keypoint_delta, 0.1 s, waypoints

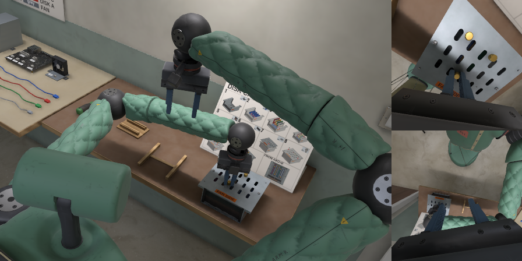R 36 552 785, 0 100 0, -100 0 10, 54. L 241 939 932, 0 100 0, 99 0 -11, 13. Base. Camera 1034, 8 61 79, 99 -13 0

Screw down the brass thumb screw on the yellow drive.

R500500499501501502500501502 L499499500484501492516501507 B500500501
